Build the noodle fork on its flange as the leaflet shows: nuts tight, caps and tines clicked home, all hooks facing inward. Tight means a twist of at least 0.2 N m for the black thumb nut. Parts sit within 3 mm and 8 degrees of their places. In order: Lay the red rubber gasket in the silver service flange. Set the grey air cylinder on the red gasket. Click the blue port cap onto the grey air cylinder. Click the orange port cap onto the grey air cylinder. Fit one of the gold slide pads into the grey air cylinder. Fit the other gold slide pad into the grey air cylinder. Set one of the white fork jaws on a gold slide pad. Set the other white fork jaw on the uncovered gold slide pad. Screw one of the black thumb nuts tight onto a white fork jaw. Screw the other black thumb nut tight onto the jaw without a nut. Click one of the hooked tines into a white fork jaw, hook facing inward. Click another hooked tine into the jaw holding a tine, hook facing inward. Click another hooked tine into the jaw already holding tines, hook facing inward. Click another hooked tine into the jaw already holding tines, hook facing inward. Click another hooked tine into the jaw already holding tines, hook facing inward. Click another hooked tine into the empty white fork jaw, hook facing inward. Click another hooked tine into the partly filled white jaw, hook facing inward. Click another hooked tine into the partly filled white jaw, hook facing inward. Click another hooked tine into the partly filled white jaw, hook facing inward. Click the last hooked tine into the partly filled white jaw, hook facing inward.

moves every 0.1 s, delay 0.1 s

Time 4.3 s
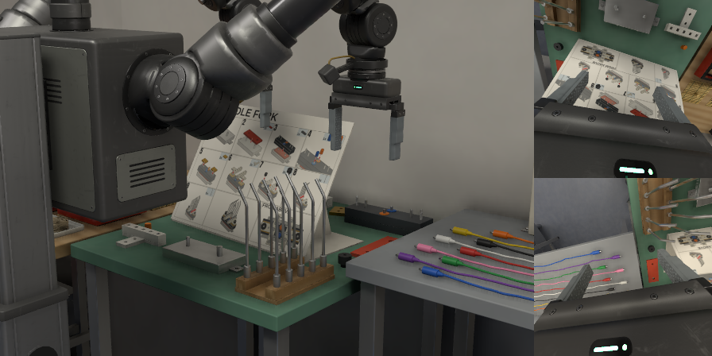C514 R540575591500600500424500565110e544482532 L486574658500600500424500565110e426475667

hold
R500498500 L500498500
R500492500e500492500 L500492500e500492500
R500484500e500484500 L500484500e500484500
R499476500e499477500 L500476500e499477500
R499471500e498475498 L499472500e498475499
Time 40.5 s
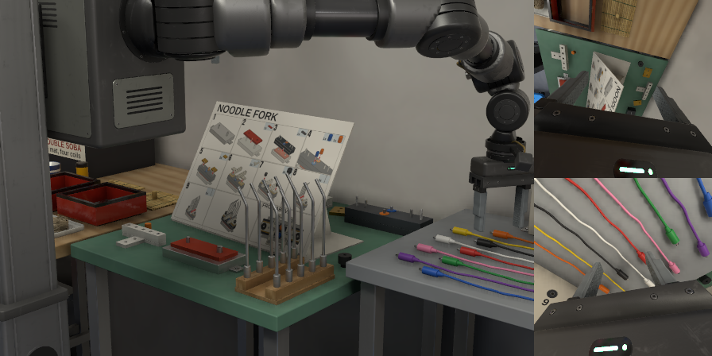C514 R604613603499600500405499467072e565516562 L456552734500600500565500576110e401473708

hold
hold
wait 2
B500500503
B500500510
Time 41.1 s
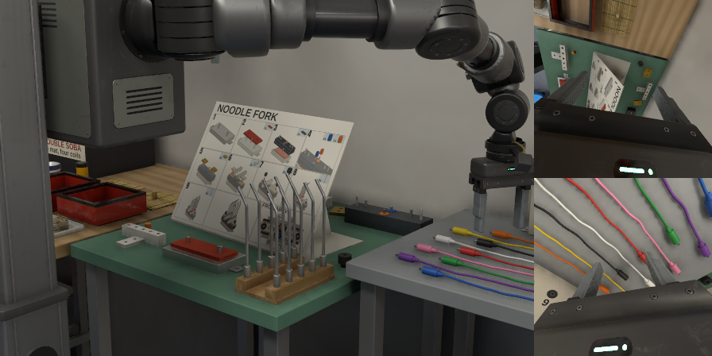C514 R604613603500600500405500467072e565516562 L456552734500600500565500576110e400473707

B500500519
B500500527
R499499503 L498500502 B500500535
L498500501 B500500543
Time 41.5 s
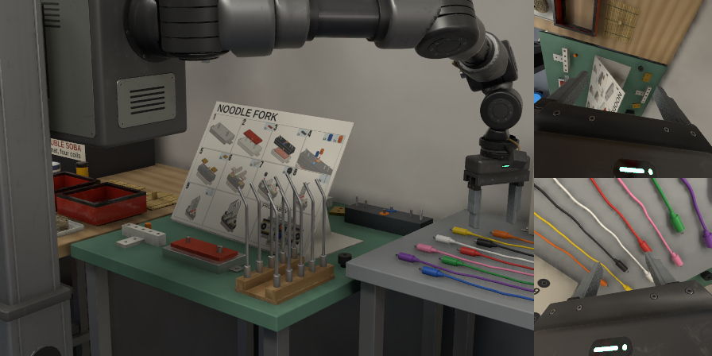C514 R602613614500600500408500462072e565516574 L447551737500600500561500579110e391473706

L498500500 B500500551
R499500500 L498500500 B500500557
B500500564
B500500568
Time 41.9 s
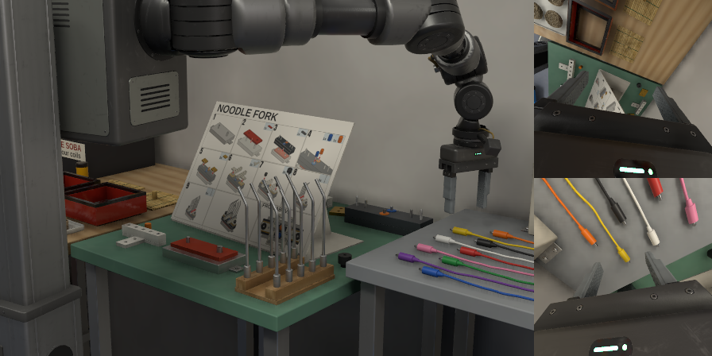C514 R593613643500600500414500448072e563516599 L421551740500600500548500588110e369473701

R499499501 B500500574
L499500500 B500500579
B500500581
L498500499 B500500583
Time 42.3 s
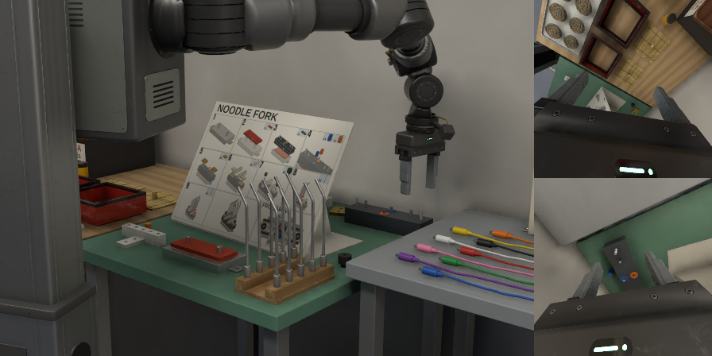C514 R573613681500600500428500431072e553516632 L384552738500600500528500596110e341473688

B500500585
B500500588
B500500586
B500500586
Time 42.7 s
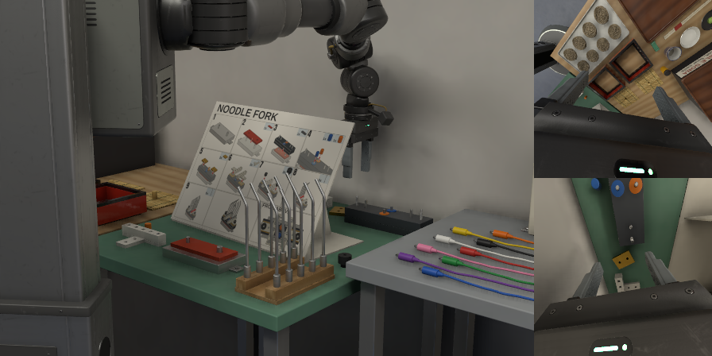C514 R541613717500600500447500415072e533516665 L343552726500600500504500600110e314473667

B500500585
B500500581
B500500579
B500500574
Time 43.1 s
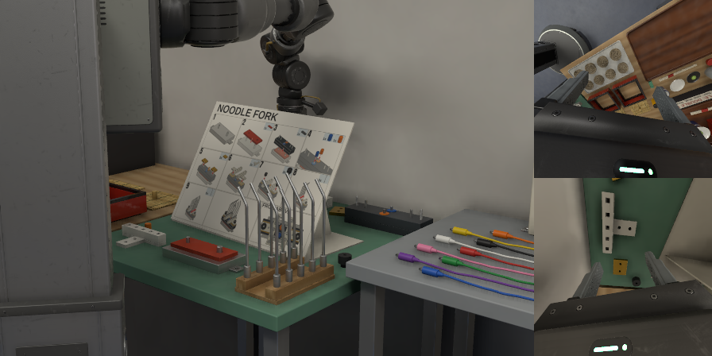C514 R502613744500600500469500405072e508516691 L308552705500600500479500598110e294473641

B500500569
B500500564
R501500499 L501499500 B500500558
B500500551
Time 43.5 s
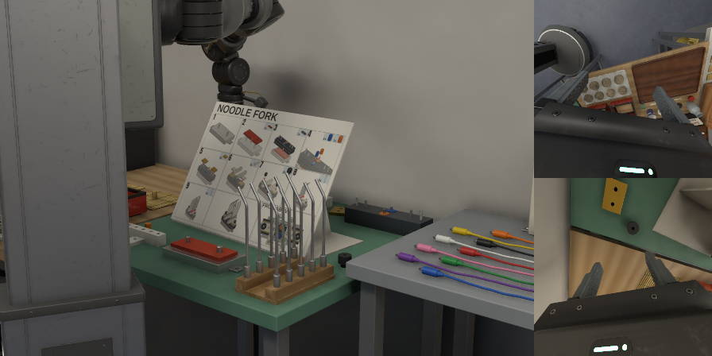C514 R467613758500600500488500401072e484516707 L284552682500600500461500592110e283473618

L501499501 B500500544
B500500536
R502500500 L502500501 B500500528
B500500519
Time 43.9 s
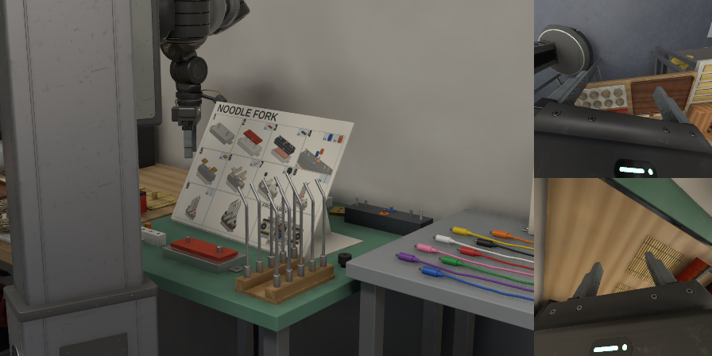C514 R444613763500600500500500400072e469516714 L271551666500600500450500586110e279473604

R502500500 B500500511
R502500500 L501499501 B497500504
B487500500
B476500499
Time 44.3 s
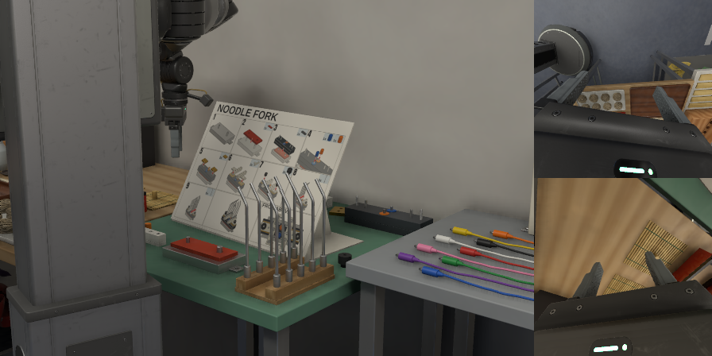C514 R439613764500600499503499400072e467516713 L269552662500600500447500585110e280473600

L503498496 B474500499
B484500499
B495500495
B500500486
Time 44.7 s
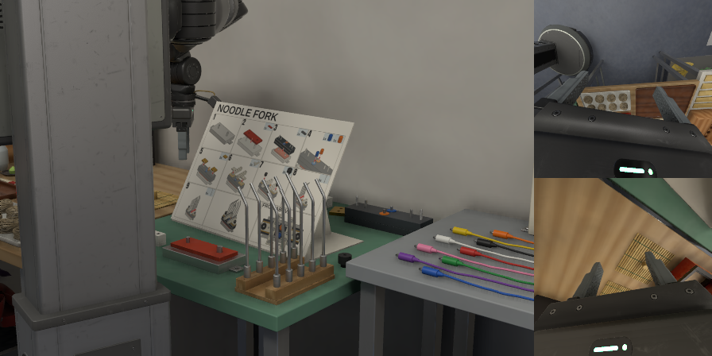C514 R446611755499600500503501400072e472516707 L276550653499600501447499585110e283473594

B501500472
R502503502 L501501504 B501500459
B500500449
R506497496 L506495496 B500500439
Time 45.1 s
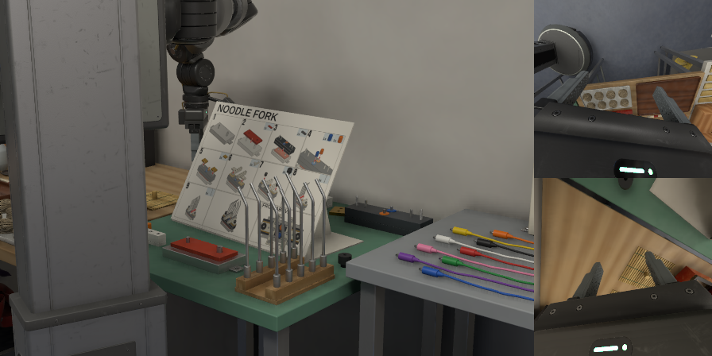C514 R461613754500600499494499400072e487516701 L282552668500600500455500589110e287473609

L502498499 B500500432
B500500426
R499501502 L498503503 B500500421
B500500419
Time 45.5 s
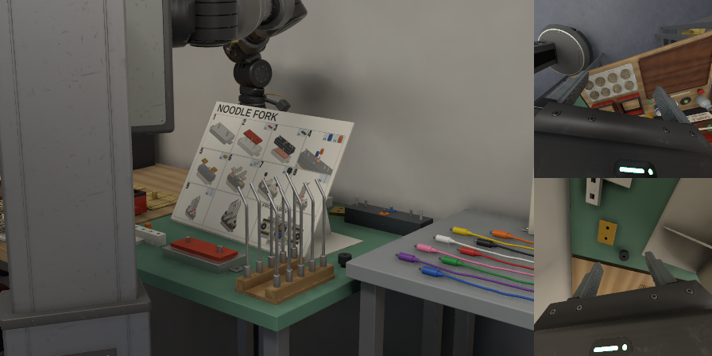C514 R499613740500600500474500403072e514516683 L306552693500600500474500597110e300473635

L503498498 B500500421
R501499498 B500500421
B500500426
B500500433
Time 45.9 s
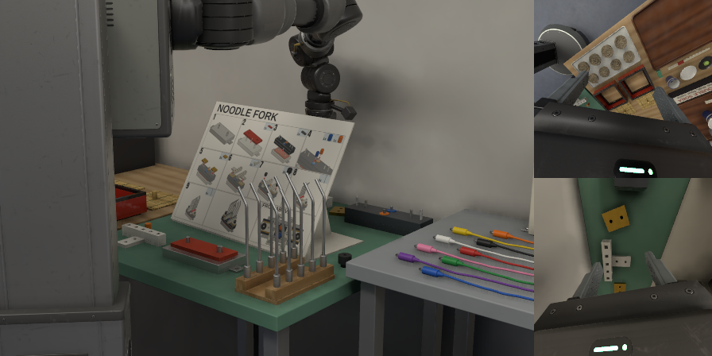C514 R538613716500600500452500412072e539516657 L340551714500600500497500600110e319473659

B500500442
R498499500 L498500500 B500500452
R498499500 L498499499 B500500463
B500500474
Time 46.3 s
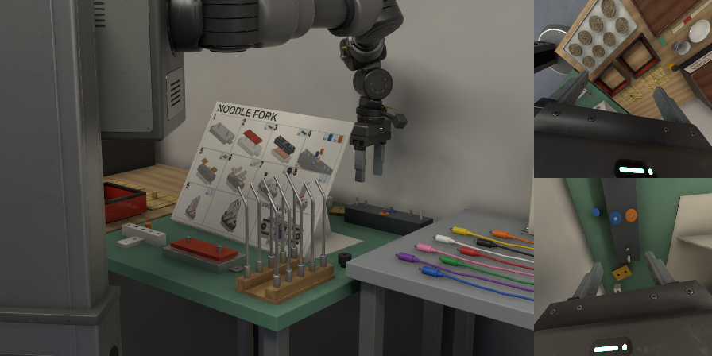C514 R560613695499600500439500421072e551516639 L364552725500600500513500599110e334473672

R498499501 B500500487
R498499502 L497501500
hold
hold
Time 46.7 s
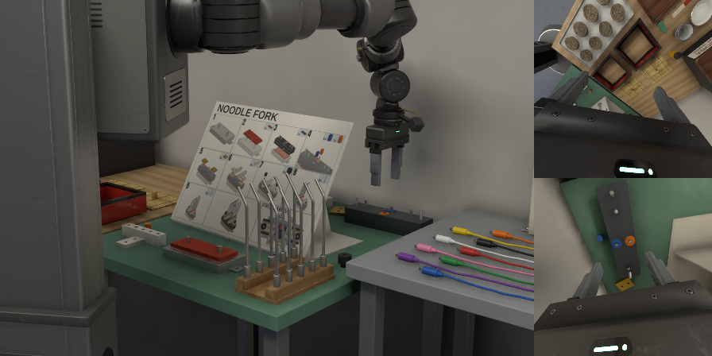C514 R564613691500600500436500423072e552516636 L370551726500600500516500599110e336473674

hold
hold
hold
hold
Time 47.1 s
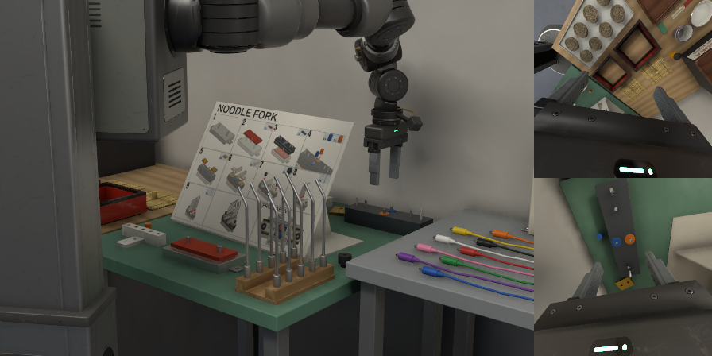C514 R564613691500600500436500423072e552516636 L369551726500600500516500599110e336473674

R499500500 L499500500
hold
hold
R503509496
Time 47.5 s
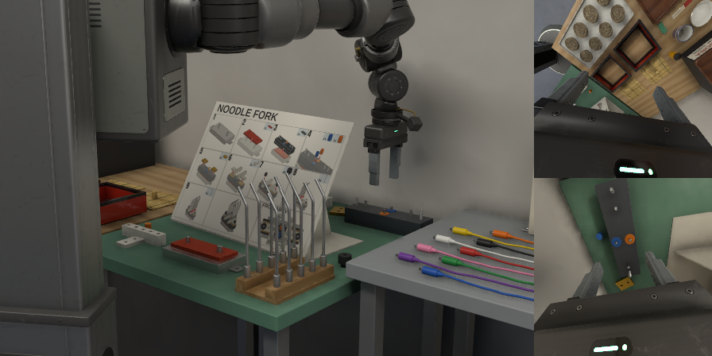C514 R564613691500600500436500423072e552516636 L369552726500600500516500599110e336473674

R505518493500501500500
R506523491500502500500
R505519493
R503512495
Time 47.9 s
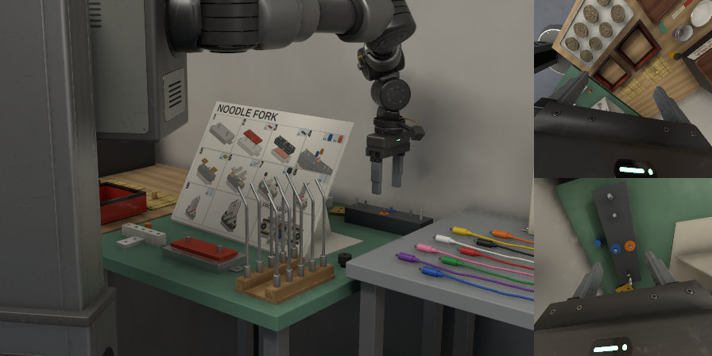C514 R566620688500600500435500424072e553521635 L369551726500600500516500599110e336473674

hold
hold
hold
hold
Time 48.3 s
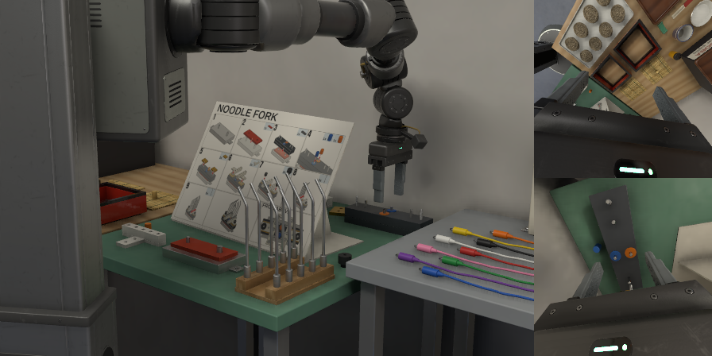C514 R566621688500600500435500424072e553522635 L369551726500600500516500599110e336473674

R500511500
R499523501
R499531500
R499530501500500499500
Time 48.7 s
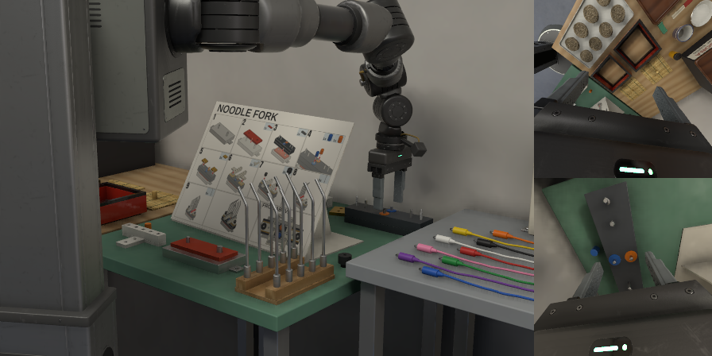C514 R566629688499600500435499424072e551527636 L369551726500600500516500599110e336473674

R500525500
R500518500500500499473
R501509499
R500503500
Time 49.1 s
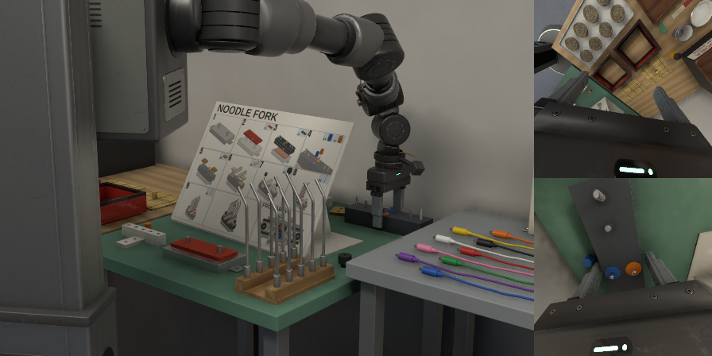C514 R566637688501600499435500424071e548534638 L369551726500600500516500599110e336473674

hold
hold
hold
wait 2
R500490500
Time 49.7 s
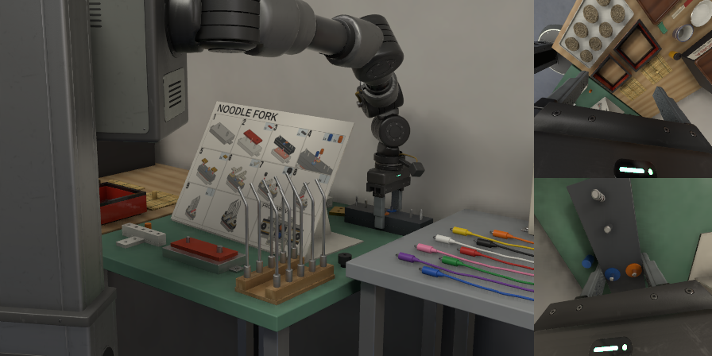C514 R566637688501600499435500424056e548534638 L369551726500600500516500599110e336473674

R500479500500498500500
R500468501501494500500
R499459499500489500500
R499448499500484500500
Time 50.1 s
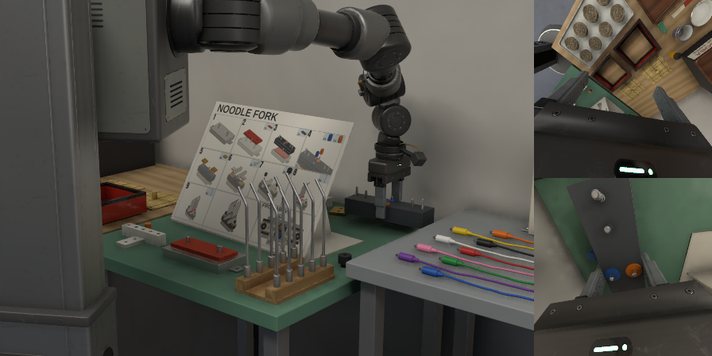C514 R566627688501600500442500419056e552526636 L370552726500600500516500599110e336473674

R499439500500479500500
R499432500500475500500
R499430499500474500500
R499429499500474501500
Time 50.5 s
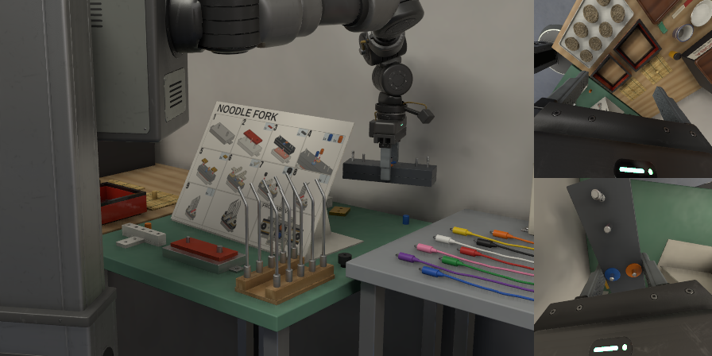C514 R566602688501600500471500404056e556508632 L369552726500600500516500599110e336473674

R497428499500473501500
R490430498500471500500
R481433496500469499500e494454490
R467444492500467499500e494457488
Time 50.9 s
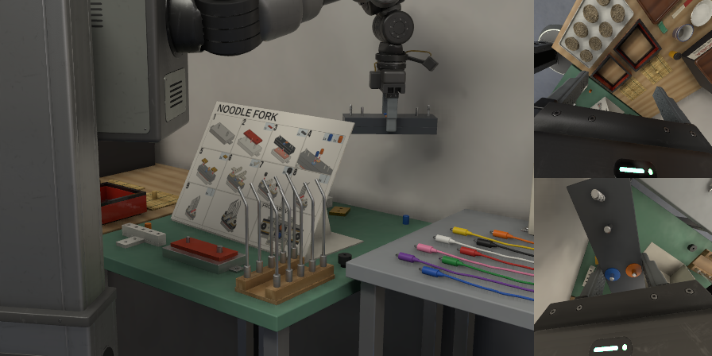C514 R563576687500600500512500401056e555491627 L370552726500600500516500599110e336473674

R455454488500466500500e495462486
R444468485500468500500e497473488
R438480483500470500500e496481493
R435492482499472501500e495488499
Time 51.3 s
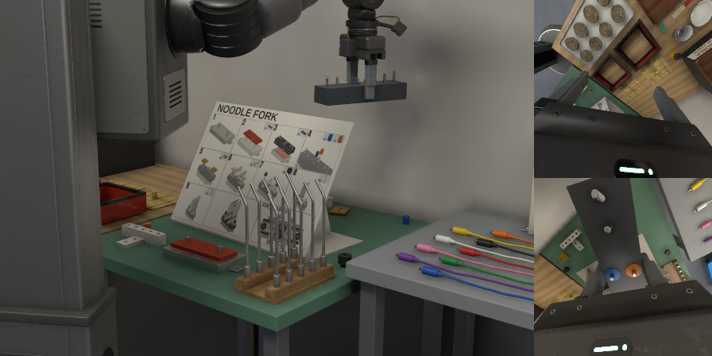C514 R542563682501600501554500416056e554479623 L369551726500600500516500599110e336473674

R433497480499472501500e492490504
R433501477500473501500e490492507
R434504474500472500500e488493510
R437507469500472500500e486495513
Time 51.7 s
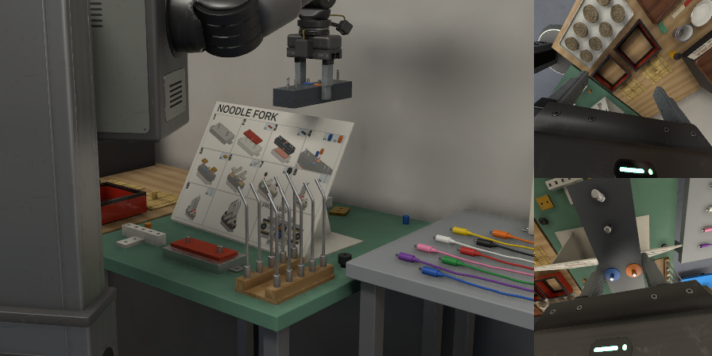C514 R517564673501600501581500442056e551476625 L369552726500600500516500599110e336473674

R439510465499472501500e484496516
R442514462499473501500e480499520
R444517460499473501500e476500524
R447519458499473500500e472501528
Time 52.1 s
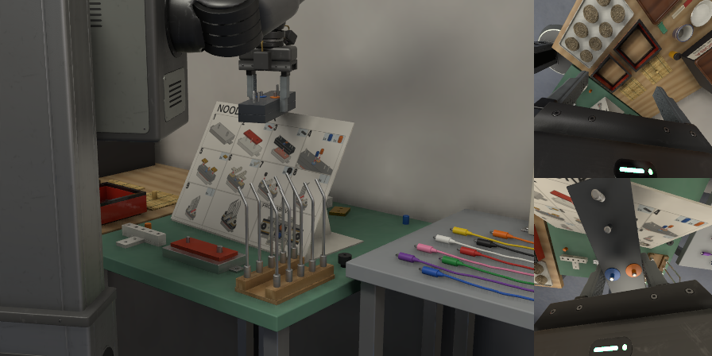C514 R493570658501600501597500477056e543475633 L369551726500600500516500599110e336473674

R451520458499473500500e466505532
R464517468499479501500e471508526
R478513480499487501500e480506517
R487510487500491501500e485508512
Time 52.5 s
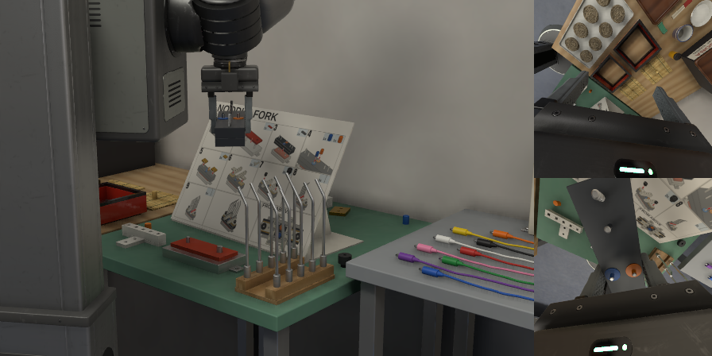C514 R479577646500600500600500506056e532478643 L369552726500600500516500599110e336473674

R489511488500491500500e485507513
R488510489500491500500e482502512
R485510488499490500500e465481509
R484514487499488500500e437456505
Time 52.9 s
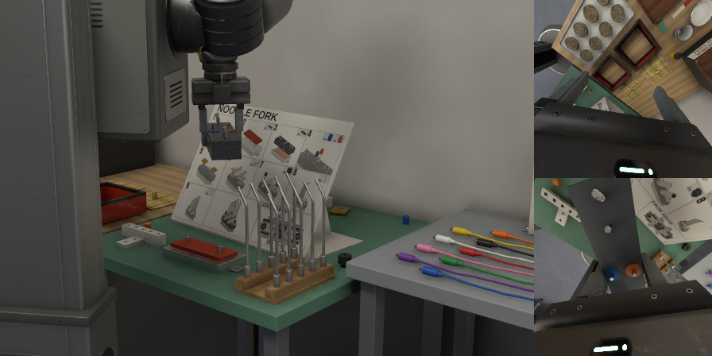C514 R474583641500600500598500519056e523478648 L370551726500600500516500599110e336473674

R483529485500482500500e426475515
R482545484501475500500e450532530
R485558486500471500500e486584536
R492562492499472501500e512603526
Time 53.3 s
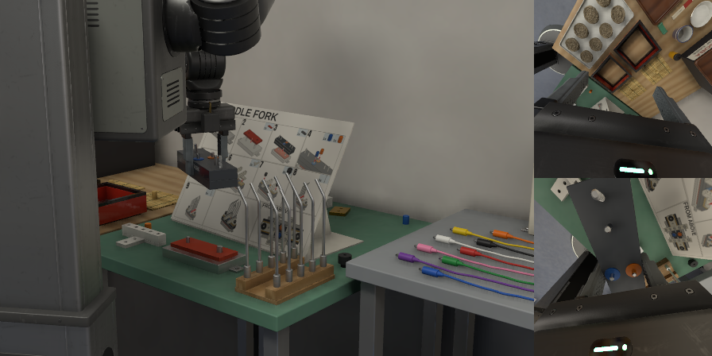C514 R466600635501600501587499550056e503487659 L368551726500600500516499599110e336473674

R499560496499475501500e525602512
R501551498500480500500e522580502
R500537498501486500500e513552497
R498523498501490500500e508532496
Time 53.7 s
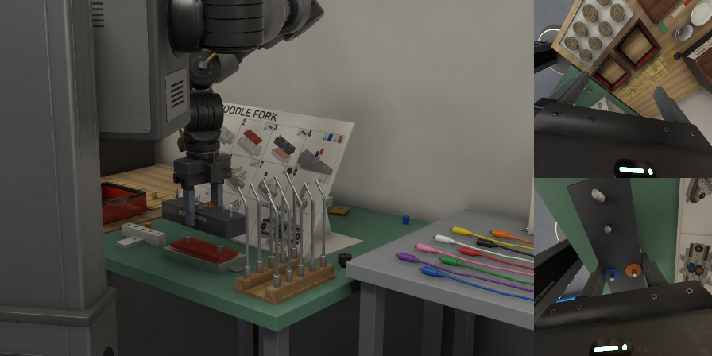C514 R467622634500600500568500573056e511520661 L370551726500600500516500599110e336473674

R499510499e506516497
hold
hold
hold
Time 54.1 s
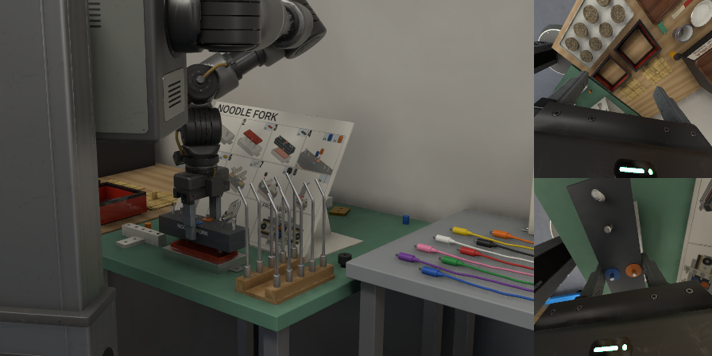C514 R466626634500600500565500576056e512525661 L369552726500600500516500599110e336473674

hold
hold
hold
R498497500
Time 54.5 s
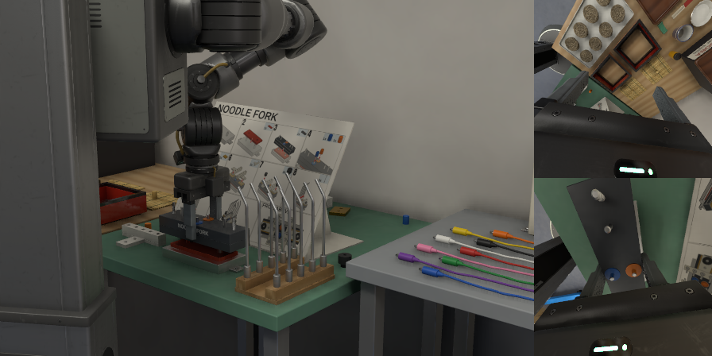C514 R466626634500600500565500576056e512525661 L369551726500600500516500599110e336473674

hold
R499497499
hold
hold
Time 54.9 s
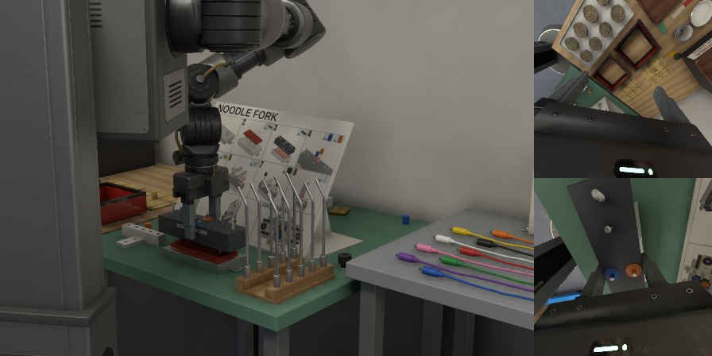C514 R466625634500600500565500576056e512525661 L369552726500600500516500599110e336473674

hold
R501499500
R501501500500499500500
R501502500
R501502499
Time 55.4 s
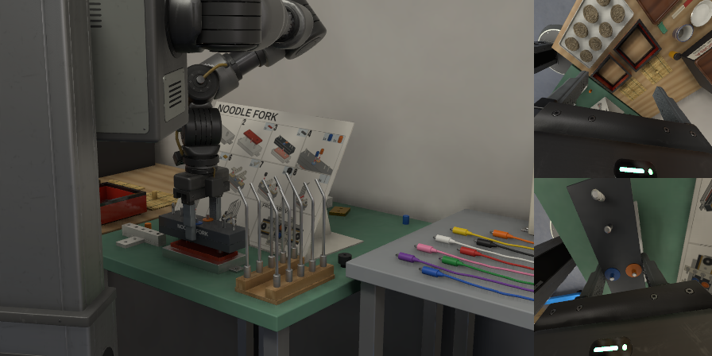C514 R466626634500600500565500576056e512526661 L369552726500600500516500599110e336473674

R500502499
R500502500
R500502500
R500502500
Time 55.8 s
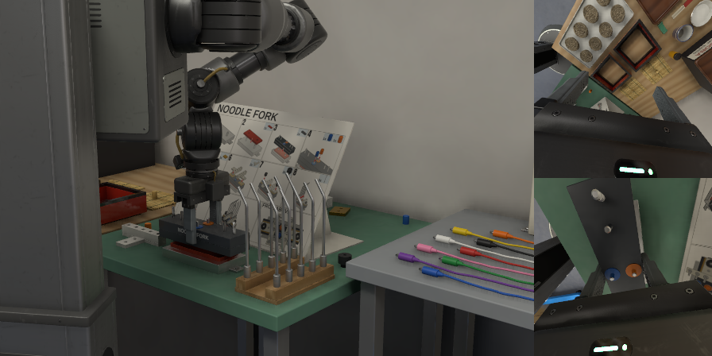C514 R466628634500600500565500576056e513528660 L369551726500600500516500599110e336473674

R500502500
R500502500
R500501500
hold
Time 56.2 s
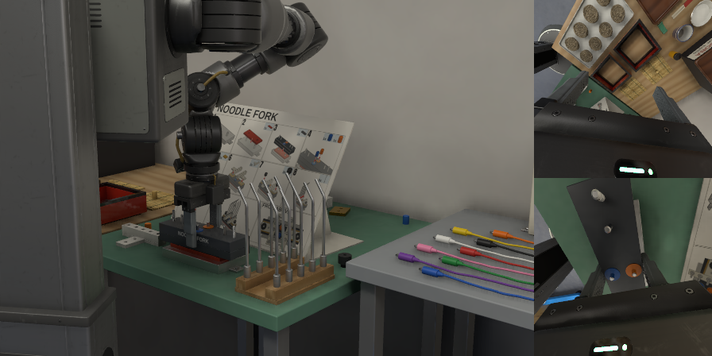C514 R466630634500600500565500576056e513529660 L369551726500600500516500599110e336473674

hold
R500498500
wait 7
R500500500500500500514
hold
hold
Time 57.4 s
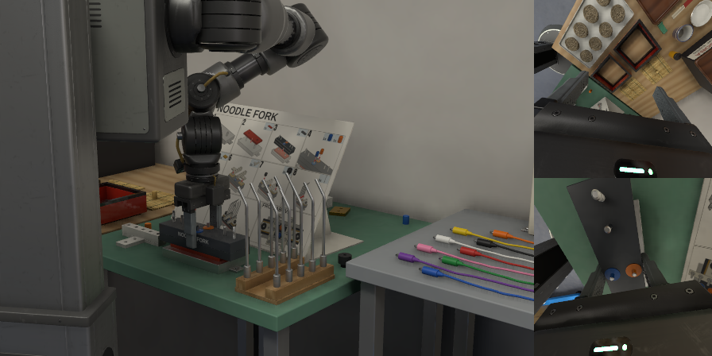C514 R466630634500600500565500576056e513529660 L369551726500600500516500599110e336473674

hold
hold
R500493499
R500484499
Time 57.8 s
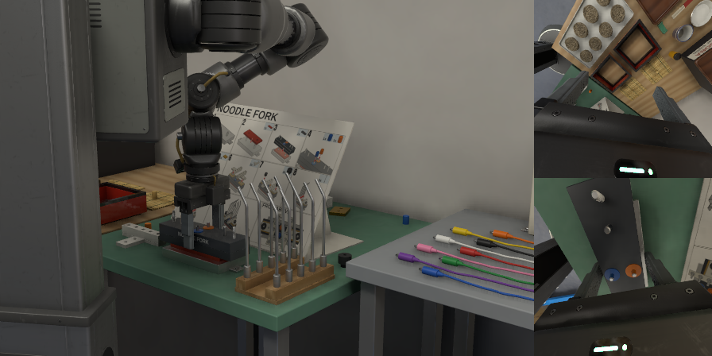C514 R466629634500600500565500576070e513528660 L369552726500600500516500599110e336473674

R500476500
R500473500499500499500
R501473501499502499500
R504476503500504499460
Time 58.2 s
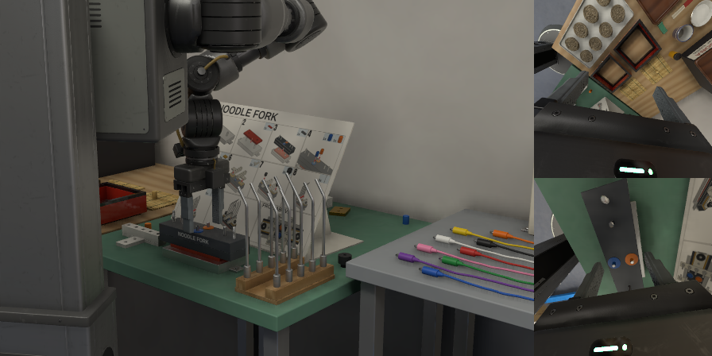C514 R466619634500600500565500576070e512519661 L369551726500600500516500599110e336473674

R510478508500510500500
R517478514499517500500
R525473520498526499500e534466484
R532467526498534499500e539459477
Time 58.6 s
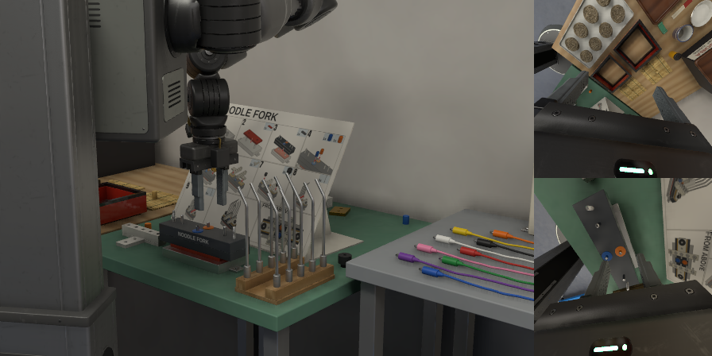C514 R473609639501600499581500559031e521508657 L369552726500600500516500599110e336473674

R536461530498540499500e544456470
R539459532498543499500e544460465
R539458532497543499500e539465464
R539458532497543500500e532472465
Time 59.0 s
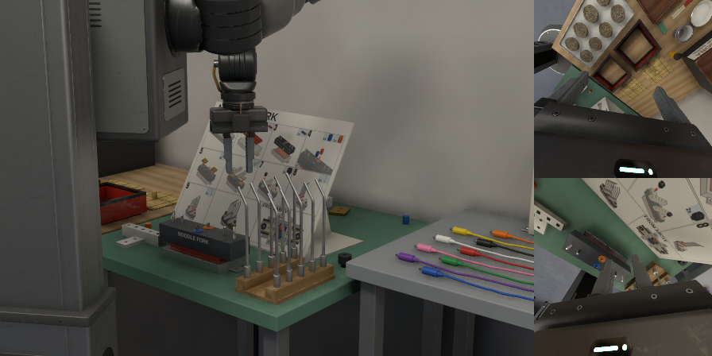C514 R488593652500600495600500505030e538491644 L369552726500600500516500599110e336473674

R539457533497543500500e529475466
R539459533498543501500e522480470
R541460532498543501500
R543463530498543501500
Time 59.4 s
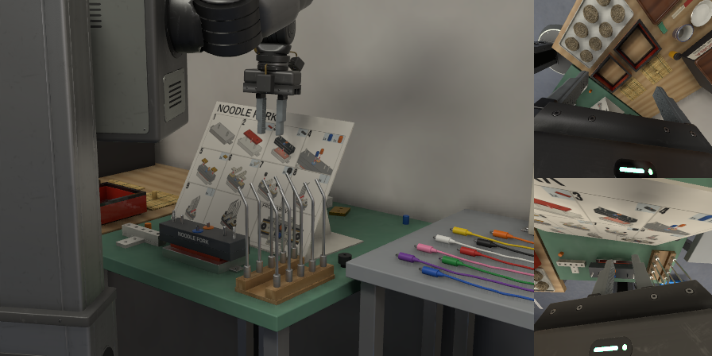C514 R504576666495600493584501446030e549483631 L369551726500600500516500599110e336473674

R545469526498543501500
R549474523498543501500
R553482517498543502500
R558492512499543502500e518507479
